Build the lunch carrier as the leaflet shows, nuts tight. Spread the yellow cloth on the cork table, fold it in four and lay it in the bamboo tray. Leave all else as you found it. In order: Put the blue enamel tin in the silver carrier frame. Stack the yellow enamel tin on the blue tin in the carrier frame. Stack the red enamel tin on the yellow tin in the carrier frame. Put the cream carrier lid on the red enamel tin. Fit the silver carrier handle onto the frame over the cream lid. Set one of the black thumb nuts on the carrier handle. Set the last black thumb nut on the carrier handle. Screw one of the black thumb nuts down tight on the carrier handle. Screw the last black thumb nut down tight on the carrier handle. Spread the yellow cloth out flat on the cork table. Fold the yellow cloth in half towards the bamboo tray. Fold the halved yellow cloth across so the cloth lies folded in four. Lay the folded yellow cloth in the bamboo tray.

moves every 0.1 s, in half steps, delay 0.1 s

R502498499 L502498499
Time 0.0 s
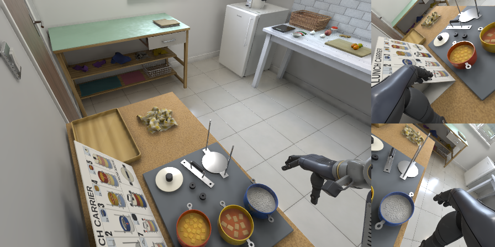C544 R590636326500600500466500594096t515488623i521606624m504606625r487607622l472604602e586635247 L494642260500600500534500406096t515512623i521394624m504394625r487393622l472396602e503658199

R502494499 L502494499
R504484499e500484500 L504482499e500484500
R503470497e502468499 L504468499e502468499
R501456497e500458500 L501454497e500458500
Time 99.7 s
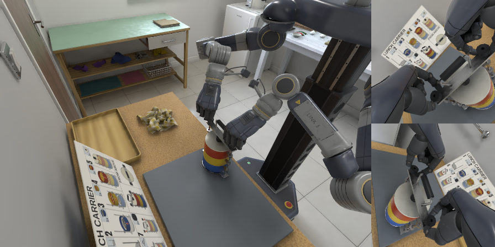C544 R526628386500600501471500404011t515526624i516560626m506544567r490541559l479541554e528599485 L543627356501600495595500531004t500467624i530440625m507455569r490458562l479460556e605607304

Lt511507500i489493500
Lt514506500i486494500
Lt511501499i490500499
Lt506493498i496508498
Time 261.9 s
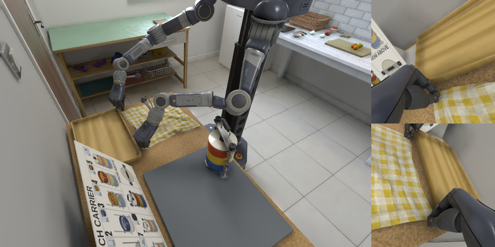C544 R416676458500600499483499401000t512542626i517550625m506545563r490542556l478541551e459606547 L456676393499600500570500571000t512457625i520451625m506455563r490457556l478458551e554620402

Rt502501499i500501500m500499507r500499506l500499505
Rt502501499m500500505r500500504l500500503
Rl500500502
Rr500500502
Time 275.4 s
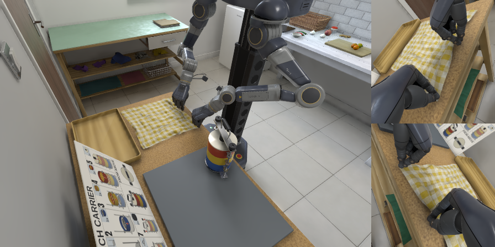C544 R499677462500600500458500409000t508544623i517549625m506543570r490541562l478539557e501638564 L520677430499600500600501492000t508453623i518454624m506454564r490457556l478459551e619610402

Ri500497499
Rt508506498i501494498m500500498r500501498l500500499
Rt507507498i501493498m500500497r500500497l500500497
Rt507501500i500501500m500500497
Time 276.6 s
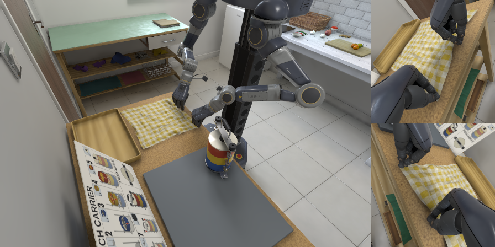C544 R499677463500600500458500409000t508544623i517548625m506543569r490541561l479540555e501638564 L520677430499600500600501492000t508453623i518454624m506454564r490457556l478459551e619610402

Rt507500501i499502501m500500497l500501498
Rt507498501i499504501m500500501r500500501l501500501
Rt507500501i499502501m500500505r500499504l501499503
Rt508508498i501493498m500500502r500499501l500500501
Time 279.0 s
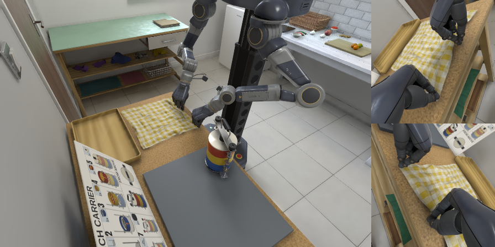C544 R499677463500600500458500409000t508544623i518548624m506544569r490541561l479540555e501638564 L520677430500600500600501492000t508453623i518454624m506454564r490457556l478459551e619610402

Rm500500503l500499503
Rm500500502r500500502
Rt507500501i500501500
Rt507502500i500498499
Rt507500501i500501500
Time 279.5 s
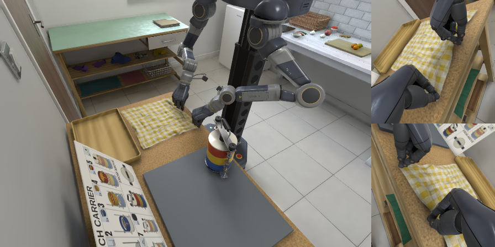C544 R499677463500600500458500409000t508544623i517549625m506544573r490540565l479539559e501638564 L520677430500600500600501492000t508453623i518454624m506454564r490457556l478459551e619610402

Rt507499501i499503501
hold
hold
Rt507502500i500499500
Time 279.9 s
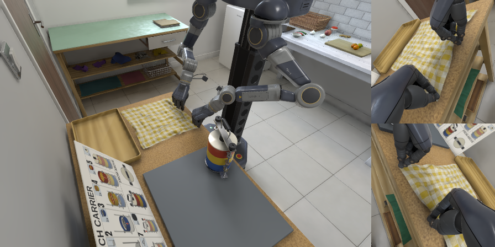C544 R499677462500600500458500409000t508544624i517549625m506543573r490540565l479539559e501638564 L520677430500600500600501492000t508453623i518454624m506454564r490457556l478459551e619610402

Rt507504500i500497499
Rt507505499i500496498m500500499r500500499l500501499
Rt507507498i501494498m500500497r500500497l501500498
Ri501495498l501501498
Rt508508498i501493498m500500497r500500497l501500497
Rt507499501i499503501m500500497
Rm501500500r500501500l499500500
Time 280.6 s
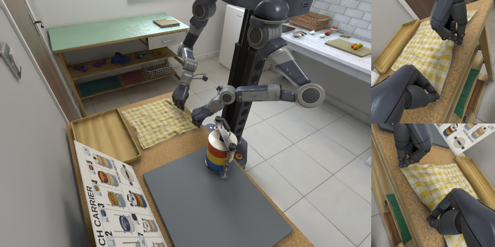C544 R499677463500600500458500409000t508545623i518546624m506544570r490540563l479539557e501638564 L520677430500600500600501492000t508453623i518454624m506454564r490457556l478459551e619610402

Rt507499501m500500502r500500502l500500502
Rt507503500i500498499m500500503
hold
Rt507508498i501493497m500500499r500501499l500500499
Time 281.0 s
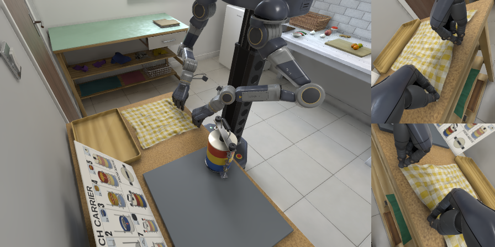C544 R499677463500600500458500409000t508544623i517549625m506543571r490540563l479539557e501638564 L520677430500600500600501492000t508453623i518454624m506454564r490457556l478459551e619610402

Rt508509497i502492497m500500497r500500497l500500498
hold
Rt508509497i501493497m500500497r500500497l501501498
R501488502m500500497r500500497l501501498 L503488501
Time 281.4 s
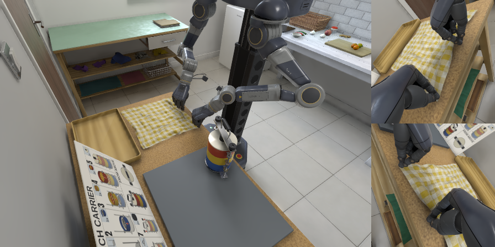C544 R499677463500600500458500409000t508545623i519547624m506544569r490540561l479539556e501638564 L520677430500600500600501492000t508453623i518454624m506454564r490457556l478459551e619610402

R501464502m500500497l501501498 L501462502
R496450506500496500500i501494498m500500497r500501497l500500498 L488446515
R484450514500490500500m500500497l500500498 L472448535
R470464523500482500500r499501498e477486520 L453462556
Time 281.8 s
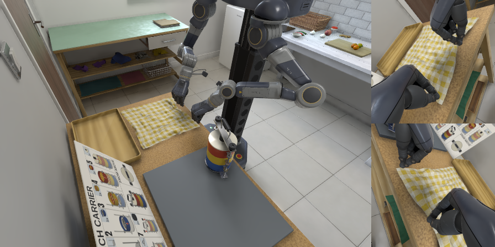C544 R498669463500600500460500408000t508546623i518547624m506544565r491541558l479540553e501638563 L518669432500600500600500492000t508453624i518455624m506454564r490457556l478459551e618608400

R461482528500472500500t506497501i499505501m500501500r499501500l500501499 L440482571t508504501i499495502m500502502r500501502l501501502
R459504529499470498500i499505502m500500504r499500504l500500503 L436502574t507504501m500502505r500502505l501501505
R464522525499476498500i500505502m500500507r500499506l500499505 L443518568i500495502m500502507r500502507l501502506
R477534518498486501500m500499507r500499506l500499505 L460532551t506503500m500501506r500501506l500501505
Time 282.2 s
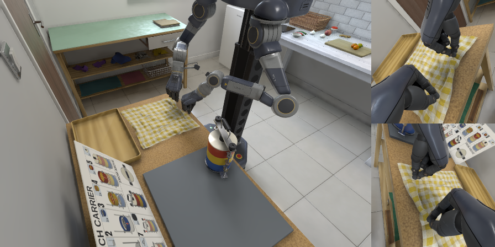C544 R490667469500600500478500402000t508543623i518548625m506544566r490541559l478541554e493633569 L506666446500600501600500492000t508455623i518453624m506456567r490459559l479460554e602623404

R491540510498494501500t506502500i501501500 L482544527i501495502m500500505r500500504l500501503
R499538504500498500500t505501500i500501500m500500502r500500502 L495542510m500500503r500500503l500500502
R503530501t505499500i500504501m500500501l501500501 L501532502t505502500i500496501
R502518499t505510498i501496498 L502520499t506493500i501505498r500500501
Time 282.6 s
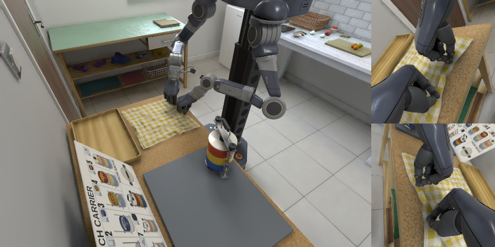C544 R487675471500600500483500401000t509542623i519547624m506543572r490540564l478540558e491629574 L501675451500600500600500492000t508455622i519453624m506456573r490459565l478461558e595630409

Rt506515497i501492496m500500497r500500497l501500498 Lt506488498i501509496m500500497r500500497l501500497
L502502499
Rm500500497 Lt506488497m500500497
Rm500500497r500500497l500500498 Lt506490497m500500497r500500497l501499498
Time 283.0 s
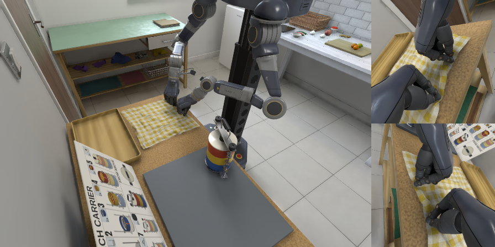C544 R487677470500600500483500401000t509546623i520544624m506543570r490540562l479540556e492630574 L501677451500600500600500492000t509452623i521457623m506456571r490460562l479461556e596630409

Rt507511497i499493496m500500497l500500498 Lt506490498i498506497m500500497l501499498
R509502508i499492497m500500497r500501497l500501498 L508502504m500500497r500500497l500499498
R519502519m500500497r500501497l500501498 L519504506m500500497r500499497l500500498
R525502523m500500497l500501498 L528504507m500500497l500500498
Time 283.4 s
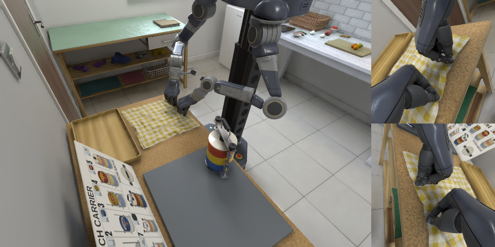C544 R488677471500600500483500401000t509549623i519546624m506544568r490541559l478540554e492629575 L502677451500600500600500492000t507452623i518456623m506454569r490460560l479460554e596629409

R527502523m500500497r500501498l500501498 L530504509m500500497r500499498l500499498
R520502516m500500497 L522504508m500500497r500499498
R511502509m500500497r500501499l500501499 L512504504
Rm500500497r499501499 Lr499499499l500499499
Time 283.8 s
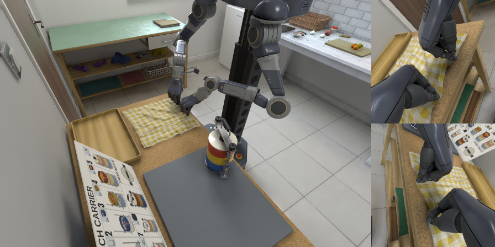C544 R492677475500600500483500401000t509549623i519546624m506546566r490542557l478542551e493628579 L506677453499600500600501492000t507451623i518456623m506452568r490458557l478459551e599628408

Rt507509498 Lr499499499
hold
hold
Rr500501500
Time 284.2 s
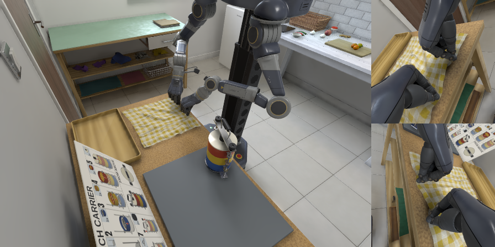C544 R493677475500600500483500401000t509548623i519546624m506547565r489543556l478542551e494628579 L506677453499600500600501492000t507451623i518456623m506452568r490457556l478458551e600628408

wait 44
R501478504m500499499 L504476501t509492498i501507497m500501499
R500454506t507499500i499500499m500498501r500499502l501499502 L506452498t508502501i499497501m500502500r500501502l501501502
R494448513500492500500t507487501i498516502m500499503r500498506 L510444486500508500500t507515502i497479503m500502502r500502506l501503504e504482482
R486456522500484500500t505469501i497526502m500498505l501497507e473470520 L518454471500518500500t506528501i497472503m500503505r501503507l500502506
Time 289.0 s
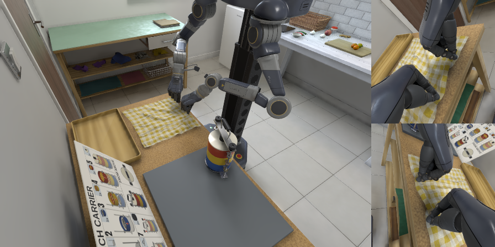C544 R493672476500600500483500401000t509547624i519546624m506547565r490543556l478542551e493627579 L507672452500600500600500492000t507452623i518456623m506452568r490458556l478458551e599627407

R482472527500476500500t506474501i497527502m500500506 L523474456500528500500i498474502m500502504r500501507l500501504
R479486532500470500500t503481500i497518500m500499505r500500502 L528490446500534500500t505520500i499481500l500500502
R478498535500466500500m500500502r500500502 L531498441500534500500m500501501r500499503l500500502
R478504535500466500500m500499501r500500502l500500502 L531502443502534499500r500500502
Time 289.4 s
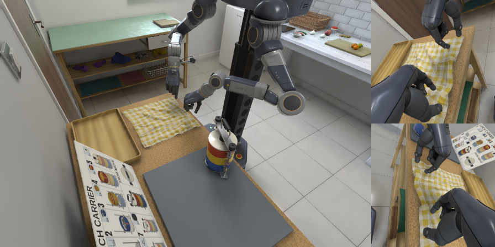C544 R489666480500600500497500400020t514522625i516570626m506545571r490541562l479539558e485618585 L511666445500600500597500476018t513476625i516431626m506455572r490460564l478460556e604613396

R479514532500472500500m500499501r500500502 L528512452502532499500m500501501
R484522527500478500500r500500502 L523520461500526500500m500501501l501500501
R491518516499486498500m500499501 L513516477500514500500l501500501
R498510507m500500501r500499501 L506510492m500500501
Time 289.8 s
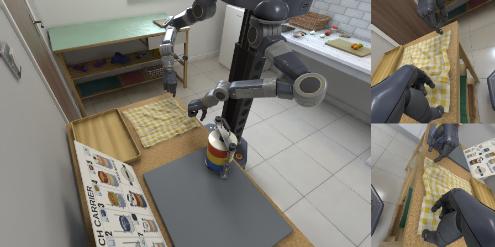C544 R484668487500600500520500402026t515518625i515575625m506544573r490541565l478539560e479606589 L517667434500600500588500453026t515481624i515425625m506456573r490460566l478460558e604590384

R501520504500500500500 L504522499
R501534504 L506538498l500501501
R499536504 L504540499
R501530502 L502532499
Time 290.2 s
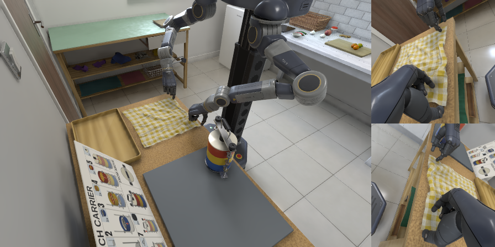C544 R483673489500600500524500403026t515518625i515575625m506544574r490540566l478539560e479607589 L518673431500600500587500450026t515481624i515424625m506457574r490460566l479461559e603590384

R501518502 L500518500
hold
hold
hold
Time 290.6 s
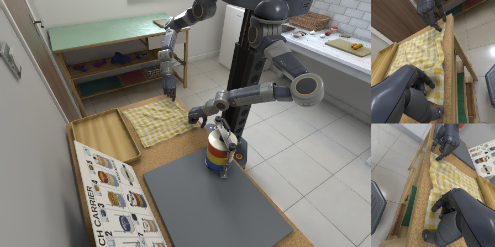C544 R483677489500600500523500403026t515518624i515575625m506544574r490540566l478539560e480608589 L518676431500600500587500450026t515482624i515425625m506456574r490460566l478461560e602592384

R501506497t500506500i500496500 L501508502t500495500i499504500
R501506496 L499508503
R503506495 L497508503
R503508495i500496500 L496508501i501504501
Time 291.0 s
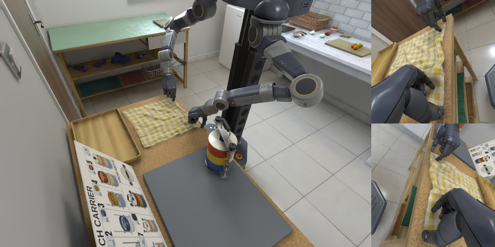C544 R483677488500600500523500403027t515516625i515573625m506544574r490540566l478539560e480609588 L517676431500600500587500450027t514483625i515427625m506457574r490460566l478461560e602593384

R502508493i500496500 L496508501
R502508493t500504499i500496500 L495508504t501498499i500504500
R502508493i500496500 L497508503i500505500
R502508493t501504499i500496500 L497508503i500504500
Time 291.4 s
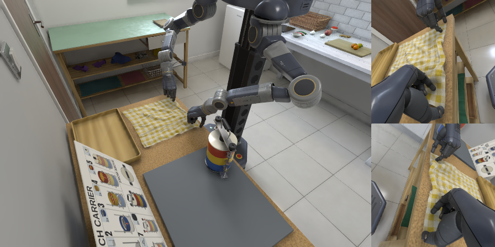C544 R484677487500600500523500403026t514515625i515570625m506544574r490540566l478539560e479609587 L516676432500600500587501450023t515482625i515432625m506457574r490460566l478461560e601594384

R502506493t501502500i500497501 L497508503
R503506495i500497501 L499508503i500503500
R503506495i500497501 L499508503i500502501
R503506495i500496501 L499508503i500502501
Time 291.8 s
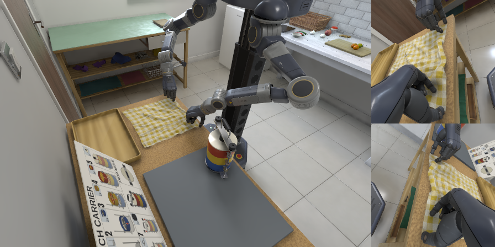C544 R484677486500600500523500403024t515514625i515563625m506544574r490540566l478539560e479610586 L515677433499600501587501450022t515484624i515438625m506457574r490460566l478461560e600595385

R503508495i500496500 L499508503i500502501
R503508497i500495500 L499508503i500503501
R503508497i501495500 L499508503i500503501
R503508497 L501508502i500503501
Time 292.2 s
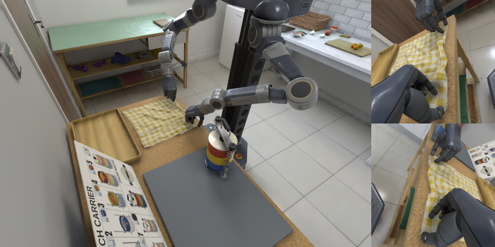C544 R484677484500600500523500403022t515513625i516556625m506544574r490540566l478539560e479611585 L514676433499600501587501450017t515482624i516444625m506456574r490460566l478461560e600596385

R504508499i501496500 L503508501i501504500
Ri501496500 Li501504500
Ri501496499 Li501504499
Ri501495499 Li501504499
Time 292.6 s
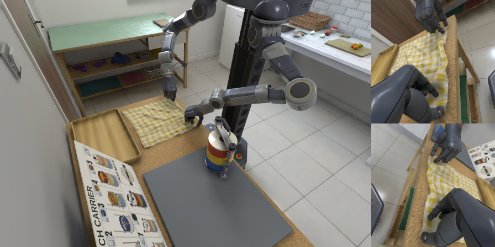C544 R484677483500600499523499403020t515513625i517552626m506544574r490540566l478539560e478611584 L513676433499600501587501450015t515482624i517448626m506456574r490460566l478461560e599597385

R503504503t500510499 L506506500t500494500i500504499
R504490501t500518497i502487495m500500498r500500498l501501498 L504492501t501486498i502512495m500500497r500500497l501499498
R504474499t501526495i503481491m500500497r500500497 L503476501t501478496i503520491
R503466495t501522495i503482491m500500497l501500497 L497466503t502479495i504519491m500500497r500500497l501499497
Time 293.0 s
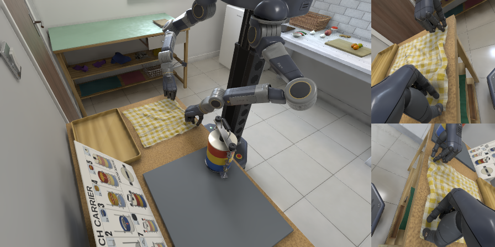C544 R484675483500600500524500403004t515525623i518543623m506544573r490540565l479539559e478611584 L513675433500600500587500450002t516473623i518456623m506456573r490460565l479461559e599596385

R503468497m500500497r500500497l501500497 L497466505i502512494m500500497r500500497l501500497
R503470497t500500502i498508503m500500503r500500503l500499502 L497470505t500500502i499493503m500500503r500500502l500501502
R503476497t501501502i498511505 L499476503t500498502i498489504
R502486499t501504501 L501486502t500496501
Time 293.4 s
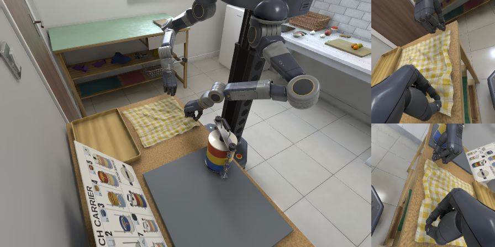C544 R485668482500600500524500403000t514530624i518542622m506544572r490540564l479539558e477609584 L513668434500600500587500450000t515469624i518457623m506457572r490460564l479461557e599593384

Rt500506500m500500501 L501496502500502500500t500493500
Rt500507500 Lt500493500
Lt500494500
Rt500505500 Lt500495500
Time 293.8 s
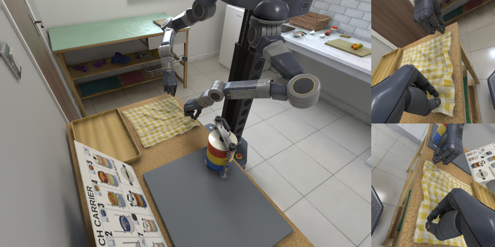C544 R485667482500600500524500403000t515536624i517549625m506544574r490540566l479539560e476609584 L512667434500600500586500449000t515463624i517449626m506456574r490460566l479461559e599592383

Rt500505500 Lt500495500i500502500
R501500502t500506500 Lt501491497i502510497m500500498r500500499l500499499
Rt500503499i500498499 Lt501490496i502512496m500500497r500500497l501500497
Rt501505498i501496499m500500498r500500498l500501498 Lt501496498i501505498m500500497l501500497
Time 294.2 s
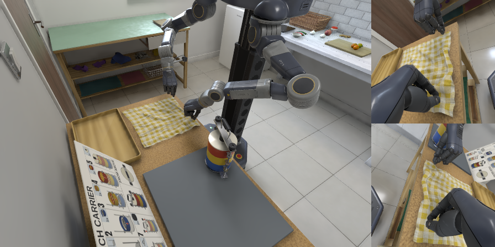C544 R485667482500600500524500403000t515539625i517551625m506544574r490540566l479539560e476609584 L512667434500600500586500449000t515460625i517449626m506456574r490460566l479461559e599592383

Rt500504498i500497499m500500497r500500497 Lt500496499m500500497r500500497l501500497
Rt501504499i500499500m500500498r500500498 Lt500496499i500501500m500500497r500499498l500499498
R500500500t501506499i500497499 L503498501t500496499i500499500m500500499r500499499l500499500
Rm500500499r500500499l501500499 Lt500496499m500500501r500499501l500500502
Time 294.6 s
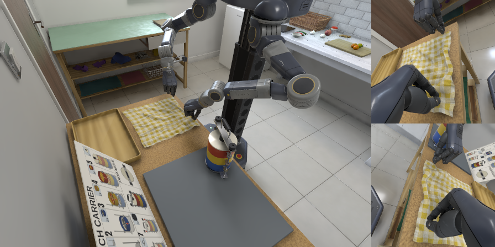C544 R485667483500600500523500403000t515539625i517550625m506544572r490540564l478540558e476609584 L512667434500600500586500449000t515462625i517451625m506456570r490460562l479460555e599592383

Rt501506498m500500498r500501498l501500498 Lm500500502r500500502
R503500501m500500497 L501500502i500499500m500500503r500500502
Lt500497499r500500502l500500501
Rr500500499 Ll500500501
Rm500500499r500500499l500500499 Ll500500501
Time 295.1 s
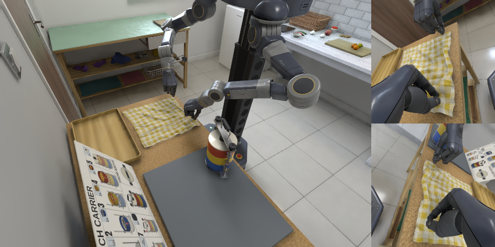C544 R485668482500600500523500403000t515540624i517551625m506544569r490541562l479540556e476609584 L512667434500600500586500449000t515462625i517451625m506456573r490459565l479461558e599592383

hold
Lt500496499
Rt501505499i501497499
hold
hold
Rt501504498
Rt500504498
hold
hold
Rt501504499 Lt500497499
hold
hold
hold
Rt500503499 Lt500496499
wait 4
Ri501497499
hold
hold
Ri500497499 Lt500497499
hold
hold
hold
Lt500496499i500499500
Lm500500499r500500499l500500499
hold
hold
hold
